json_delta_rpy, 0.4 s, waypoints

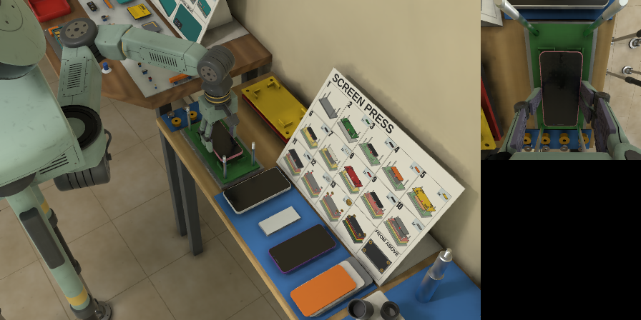R 586 47 53, 0 0 -100, -100 0 0, 64. Camera 154 -799 1099, 32 55 -77, 86 -51 -1

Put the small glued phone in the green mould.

{"arm": {"position": {"x": 0.3, "y": -2.9, "z": -13.8}, "rotation": {"roll": 0.0, "pitch": 0.0, "yaw": 0.5}, "grip": 0.44}}
